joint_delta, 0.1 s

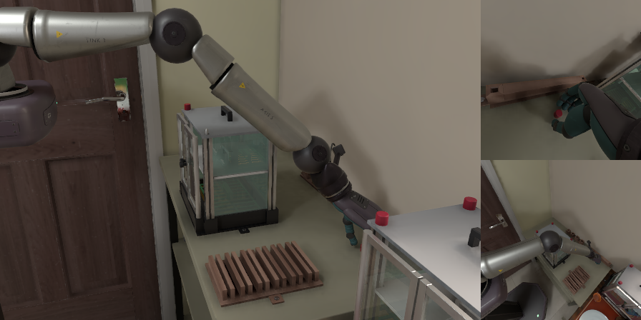R joints 13 90 -10 42 -18 13 55, 765 -219 21, 12 12 -99, 71 -71 0, 28, tips 15 25 124, 21 69 125, 4 68 125, -13 69 122, -28 70 109. Torso joints 839. Base. Camera 282 -883 506, 27 90 -35, 96 -30 -1

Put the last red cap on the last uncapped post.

R499505498496501499502499t500500500i500500500m500500500r500500500l500500500 B500500500
